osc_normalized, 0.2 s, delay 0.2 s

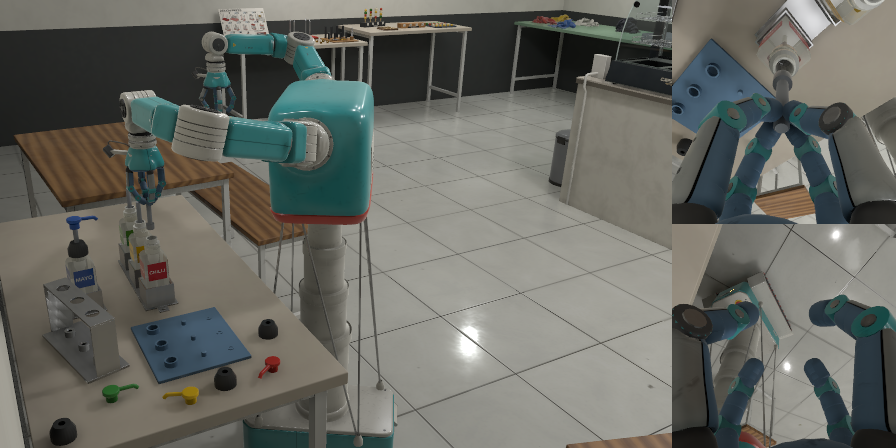R 399 -423 297, -1 0 -100, -93 -36 1, 49, tips 0 -31 123, 31 0 123, 0 31 123, -31 0 123. L 380 330 266, 0 1 -100, 59 -81 -1, 6, tips 0 8 123, 10 0 123, 0 -11 123, -9 0 123. Base. Camera -155 1731 825, 7 -92 -39, -100 -8 2

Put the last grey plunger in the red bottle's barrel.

[0.000, 0.000, 0.000, 0.000, 0.000, 0.000, 0.23, 0.000, 0.000, 0.000, 0.000, 0.000, 0.000, 0.000, 0.000, 0.000, 0.000, 0.000, 0.000, -0.001, -0.002, -0.017, 0.000, 0.000, 0.000, 1.00, 0.000, 0.000, 0.000, 0.000, 0.000, 0.000, 0.000, 0.000, 0.000, 0.000, 0.000, 0.000, 0.000, 0.000, 0.000]
